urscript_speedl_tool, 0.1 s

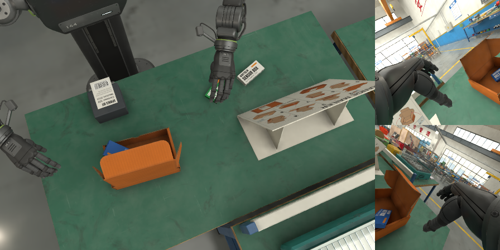R -380 826 167, 43 90 -12, 66 -40 -64, 74, tips 12 -4 105, 18 83 106, 3 83 106, -11 83 103, -23 82 89. L 77 823 376, -19 89 -40, -3 41 91, 75, tips 12 4 105, 18 -83 106, 3 -83 105, -11 -83 102, -23 -82 89. Base. Camera 1927, 0 95 30, 100 0 0

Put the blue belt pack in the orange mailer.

speedl(in_tool([0.003, -0.002, -0.003, 0.00, 0.00, 0.00]), a=5) # right
rq_move(20) # right
set_thumb([0.000, 0.000, 0.000]) # right
set_index([0.000, 0.000, 0.000]) # right
set_middle([0.000, 0.000, 0.000]) # right
set_ring([0.000, 0.000, 0.000]) # right
set_little([0.000, 0.000, 0.000]) # right
speedl(in_tool([0.122, 0.006, 0.122, -0.21, 0.17, 0.12]), a=5) # left
rq_move(19) # left
set_thumb([0.000, 0.000, 0.000]) # left
set_index([0.000, 0.000, 0.000]) # left
set_middle([0.000, 0.000, 0.000]) # left
set_ring([0.000, 0.000, 0.000]) # left
set_little([0.000, 0.000, 0.000]) # left
set_base([0.000, 0.000, 0.00])
